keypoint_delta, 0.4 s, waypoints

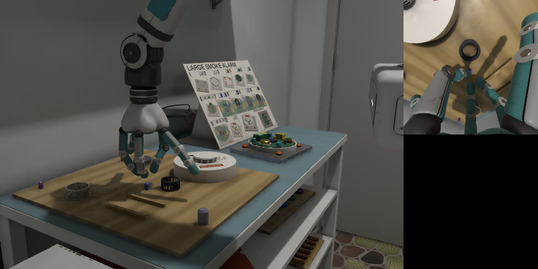R -121 267 780, 1 100 0, -70 0 -72, 19, tips 0 -18 147, 113 -36 129, 10 14 146, -10 14 146, -112 -37 130. Base. Camera 326, 0 23 97, 100 0 0

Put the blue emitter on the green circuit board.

R499529502499500500499499500t500500500i500500500m501501500r499501500l499500499 B500500500
